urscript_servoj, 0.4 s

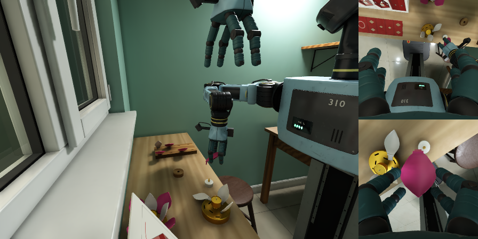R joints 85 67 -85 139 -91 92 22, 323 -199 162, -1 -1 -100, -64 -77 1, 52, tips 19 -34 131, 19 34 131, -19 30 130, -19 -30 130. L joints 155 -11 -134 47 -11 107 -47, 411 -28 512, 0 0 -100, 0 -100 0, 112, tips 19 66 131, 19 -66 131, -19 -66 131, -19 66 131. Torso joints 657. Base. Camera 631 314 498, -27 -92 -30, -96 29 -3
servoj([1.4886, 1.1671, -1.4919, 2.4288, -1.5822, 1.6075, 0.3833]) # right
rq_move(137) # right
set_thumb([0.019, -0.034, 0.131]) # right
set_index([0.019, 0.034, 0.131]) # right
set_middle([-0.019, 0.030, 0.130]) # right
set_ring([-0.019, -0.030, 0.130]) # right
servoj([2.7066, -0.1981, -2.3343, 0.8224, -0.1921, 1.8722, -0.8184]) # left
rq_move(0) # left
set_thumb([0.019, 0.066, 0.131]) # left
set_index([0.019, -0.066, 0.131]) # left
set_middle([-0.019, -0.066, 0.131]) # left
set_ring([-0.019, 0.066, 0.131]) # left
set_torso([0.657])
set_base([0.000, 0.000, 0.0000])

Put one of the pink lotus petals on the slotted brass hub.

servoj([1.4511, 0.6535, -1.5840, 2.3503, -1.6823, 1.5782, 0.4979]) # right
rq_move(170) # right
set_thumb([0.019, -0.031, 0.131]) # right
set_index([0.019, 0.030, 0.131]) # right
servoj([2.7057, -0.2013, -2.3333, 0.8163, -0.1913, 1.8757, -0.8170]) # left
